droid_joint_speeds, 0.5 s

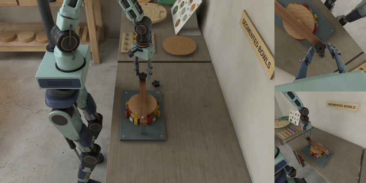R joints -31 21 -32 130 21 33 106, 387 16 167, 0 0 -100, -85 53 0, 58. Torso joints 440. Base. Camera 367 -1033 1042, -1 72 -69, 100 0 0

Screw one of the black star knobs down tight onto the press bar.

[0.44, -0.08, 0.50, 0.02, -0.34, -0.07, -1.83, 0.58, 0.000, 0.000, 0.000, 0.000]
